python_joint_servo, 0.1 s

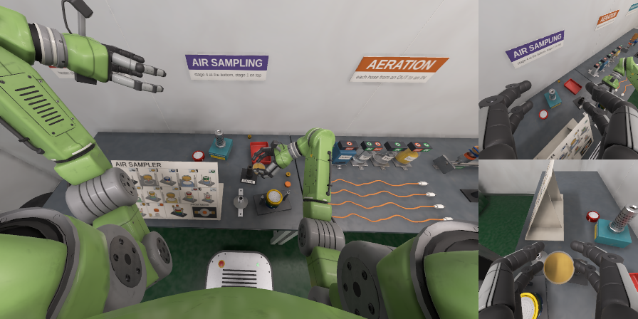R joints 9 -19 73 56 112 -144 66, 469 -64 215, -3 78 -63, 100 5 1, 40, tips 18 -28 146, 18 27 146, -18 33 147, -18 -33 146. L joints 34 12 93 54 134 -160 138, 507 248 574, 62 -54 -57, -66 -75 -1, 85, tips 18 50 147, 18 -50 147, -18 -50 147, -18 50 147. Torso joints 744. Base. Camera 100 3 780, 58 2 -82, 3 -100 0
right.servo_j([0.156, -0.324, 1.267, 0.977, 1.957, -2.516, 1.147])
right.gripper.move(0.040)
right.move_thumb(0.018, -0.028, 0.146)
right.move_index(0.018, 0.027, 0.146)
right.move_middle(-0.018, 0.033, 0.147)
right.move_ring(-0.018, -0.033, 0.146)
left.servo_j([0.595, 0.209, 1.631, 0.935, 2.339, -2.796, 2.400])
left.gripper.move(0.085)
left.move_thumb(0.018, 0.050, 0.147)
left.move_index(0.018, -0.050, 0.147)
left.move_middle(-0.018, -0.050, 0.147)
left.move_ring(-0.018, 0.050, 0.147)
torso.move(0.744)
base.move(0.000, 0.000, 0.000)

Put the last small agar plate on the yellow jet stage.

right.servo_j([0.146, -0.289, 1.244, 0.959, 1.940, -2.501, 1.139])
right.gripper.move(0.039)
right.move_middle(-0.018, 0.028, 0.145)
right.move_ring(-0.018, -0.027, 0.145)
left.servo_j([0.588, 0.237, 1.589, 0.932, 2.315, -2.781, 2.379])
left.move_index(0.018, -0.051, 0.146)
left.move_middle(-0.018, -0.051, 0.147)
left.move_ring(-0.018, 0.051, 0.147)
base.move(-0.041, -0.036, -0.002)
